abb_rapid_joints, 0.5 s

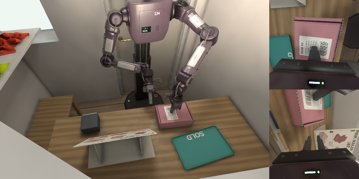R joints 9 24 -69 102 63 -53 -72, 466 -85 128, 77 -10 -64, 63 -8 77, 20. L joints 80 15 -117 69 -46 -2 49, 556 45 96, 16 -16 -97, -98 13 -18, 0. Torso joints 878. Base. Camera 1022 -293 946, -65 11 -75, 22 98 -4
T_ROB_R: MoveAbsJ [9.2,24.3,-69.4,102.1,63.1,-53.0,-71.8], vmax, fine, tool0;
T_ROB_R: g_MoveTo 20.1;
T_ROB_L: MoveAbsJ [80.4,14.8,-117.3,69.4,-46.1,-1.6,49.1], vmax, fine, tool0;
T_ROB_L: g_MoveTo 0.0;
Set_torso [877.5];
Set_base [0.0,0.0,0.0];

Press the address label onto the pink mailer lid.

T_ROB_R: MoveAbsJ [9.3,24.3,-69.5,102.3,63.4,-53.1,-72.0], vmax, fine, tool0;
T_ROB_L: MoveAbsJ [80.8,20.1,-116.4,80.3,-46.5,-6.9,51.9], vmax, fine, tool0;
Set_base [0.0,-0.1,0.0];
